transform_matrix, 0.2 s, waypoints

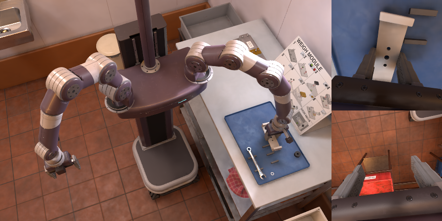R 239 -498 243, 0 0 -100, 0 100 0, 94. L 363 478 17, -1 -1 -100, -15 -99 1, 43. Base. Camera 824 -224 1496, -48 15 -87, 37 93 -4
right matrix: -1.000 0.000 -0.002 0.239 0.000 1.000 0.001 -0.498 0.002 0.001 -1.000 0.243; gripper: 0.094
left matrix: 0.989 -0.151 -0.007 0.363 -0.151 -0.988 -0.010 0.478 -0.006 0.011 -1.000 0.017; gripper: 0.043
base: 0.000 0.000 0.000

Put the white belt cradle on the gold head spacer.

right matrix: -1.000 0.000 -0.001 0.239 0.000 1.000 0.000 -0.499 0.001 0.000 -1.000 0.243
left matrix: 0.989 -0.151 -0.008 0.362 -0.151 -0.988 -0.010 0.479 -0.006 0.011 -1.000 0.032; gripper: 0.033
